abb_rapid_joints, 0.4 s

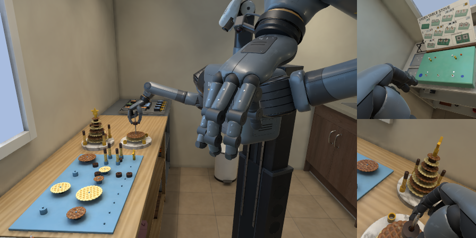R joints -33 46 50 96 81 -72 -9, 287 -667 139, 8 32 -95, 93 -37 -4, 12, tips 17 26 123, 25 65 125, 6 44 67, -13 41 59. L joints 80 139 -62 114 -71 72 -160, 393 441 476, 0 0 -100, -94 -34 0, 96, tips 17 13 122, 29 -106 123, 6 -107 125, -18 -107 121. Torso joints 739. Base. Camera 599 706 596, -38 -87 -30, -92 40 1
T_ROB_R: MoveAbsJ [-33.3,45.6,50.4,96.3,81.0,-72.4,-9.4], vmax, fine, tool0;
T_ROB_R: g_MoveTo 12.4;
T_ROB_R: Set_thumb [17.1,25.7,123.4];
T_ROB_R: Set_index [25.1,65.1,124.8];
T_ROB_R: Set_middle [5.6,44.0,66.8];
T_ROB_R: Set_ring [-13.4,41.4,59.5];
T_ROB_L: MoveAbsJ [80.2,139.3,-61.7,113.7,-71.4,71.8,-160.1], vmax, fine, tool0;
T_ROB_L: g_MoveTo 96.0;
T_ROB_L: Set_thumb [16.9,12.6,122.0];
T_ROB_L: Set_index [29.1,-106.0,123.5];
T_ROB_L: Set_middle [5.6,-106.9,124.6];
T_ROB_L: Set_ring [-18.0,-107.0,121.0];
Set_torso [739.0];
Set_base [0.0,0.0,0.0];

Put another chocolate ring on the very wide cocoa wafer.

T_ROB_R: MoveAbsJ [-30.8,42.9,45.6,91.7,78.9,-68.1,-14.2], vmax, fine, tool0;
T_ROB_R: g_MoveTo 0.0;
T_ROB_R: Set_thumb [17.7,29.8,122.6];
T_ROB_R: Set_index [25.1,60.6,123.9];
T_ROB_R: Set_middle [5.6,44.0,66.9];
T_ROB_R: Set_ring [-13.5,41.5,59.2];
Set_base [-0.1,0.0,0.0];
